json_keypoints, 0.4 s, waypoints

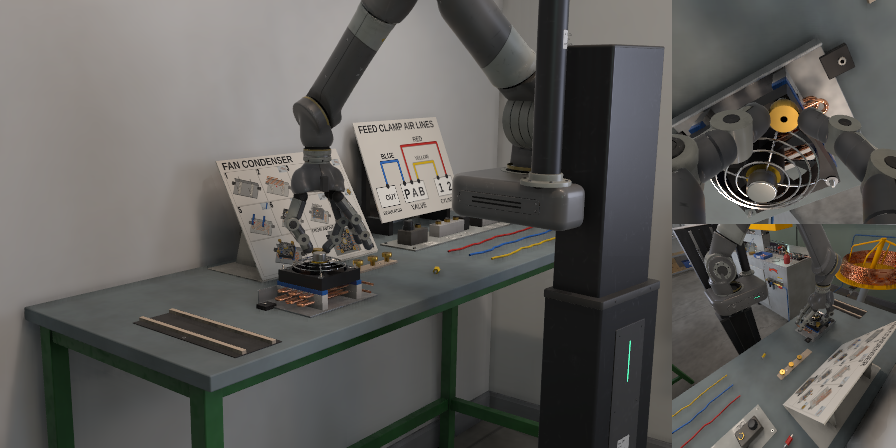R 410 292 106, 0 0 -100, -44 -90 0, 20, tips 0 -23 176, 30 104 172, 0 21 178, -30 105 172. Base. Camera -866 1416 466, 72 -67 -18, -68 -73 0
{"arm": {"points": [409.9, 291.8, 226.0, 418.6, 309.9, 106.0, 401.1, 274.1, 106.0], "thumb": [0.0, -22.5, 175.9], "index": [30.3, 104.2, 171.8], "middle": [0.0, 20.6, 178.1], "ring": [-30.3, 104.9, 171.6]}, "base": [0.0, 0.0, 0.000]}

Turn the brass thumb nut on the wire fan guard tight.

{"arm": {"points": [410.2, 292.0, 229.4, 417.7, 313.6, 109.4, 402.4, 270.9, 109.4], "thumb": [0.0, -26.2, 176.0], "index": [30.3, 104.1, 171.9], "middle": [0.0, 23.8, 178.2], "ring": [-30.3, 105.1, 171.5]}, "base": [0.1, 0.0, 0.000]}
